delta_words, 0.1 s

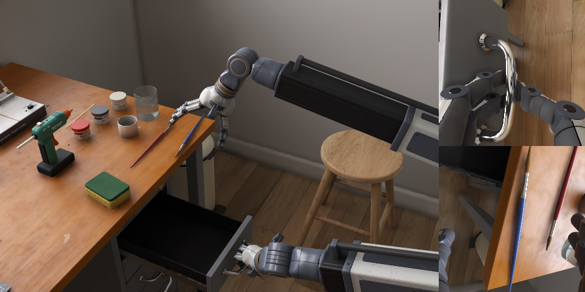R -72 785 1125, -49 87 8, -86 -50 13, 126, tips 0 -74 146, 12 73 147, -12 73 147. L 52 1024 862, -26 75 60, 72 57 -40, 0, tips 0 6 143, 12 -10 147, -12 0 143. Camera 1570, -1 60 80, 100 2 0

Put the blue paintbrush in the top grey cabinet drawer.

R down 1 close 20t500512500i500488500m500488500 L up 4 away 1 tipaway 0 open 1t500477486i500518492m500516491
